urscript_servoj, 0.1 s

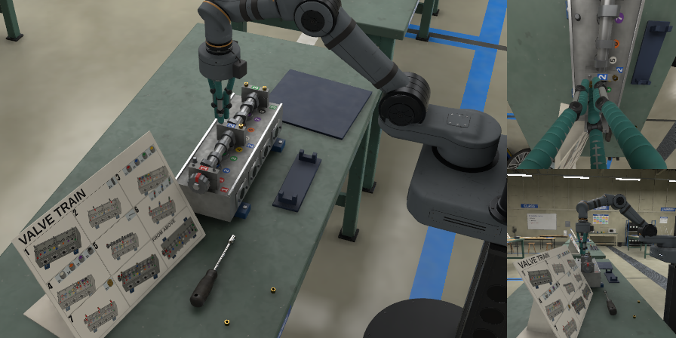R joints -2 -1 41 67 -24 86 -157, 663 32 190, -1 1 -100, -70 -72 0, 9. Torso joints 756. Base. Camera 57 1404 1320, 27 -70 -66, -93 -36 1
servoj([-0.0343, -0.0228, 0.7239, 1.1677, -0.4275, 1.4928, -2.7458])
rq_move(238)
set_torso([0.756])
set_base([0.000, 0.000, 0.0000])

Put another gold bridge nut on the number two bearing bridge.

servoj([-0.0216, -0.0298, 0.7376, 1.1542, -0.4354, 1.4876, -2.8064])
rq_move(255)
